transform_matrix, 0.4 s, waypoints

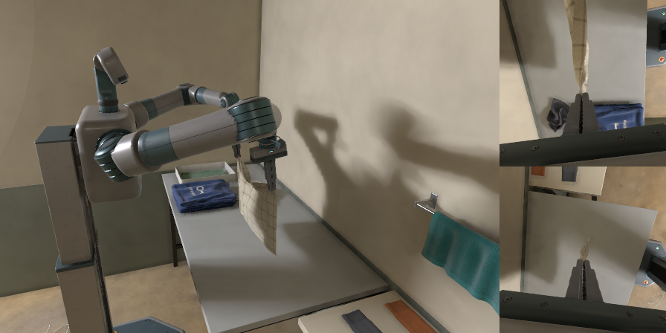R 590 -198 389, 14 0 -99, -99 -1 -14, 3. L 587 188 390, 14 1 -99, -99 -1 -14, 2. Base. Camera 100 -1212 900, 34 87 -36, 93 -36 2
right matrix: 0.013 -0.990 0.141 0.590 -1.000 -0.014 -0.005 -0.198 0.007 -0.141 -0.990 0.389; gripper: 0.003
left matrix: 0.012 -0.990 0.143 0.587 -1.000 -0.011 0.006 0.188 -0.005 -0.143 -0.990 0.390; gripper: 0.002
base: 0.000 0.000 0.000

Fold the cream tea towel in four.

right matrix: 0.012 -0.990 0.143 0.591 -1.000 -0.012 -0.004 -0.202 0.006 -0.143 -0.990 0.350; gripper: 0.001
left matrix: 0.013 -0.989 0.145 0.586 -1.000 -0.012 0.005 0.192 -0.003 -0.145 -0.989 0.350; gripper: 0.000
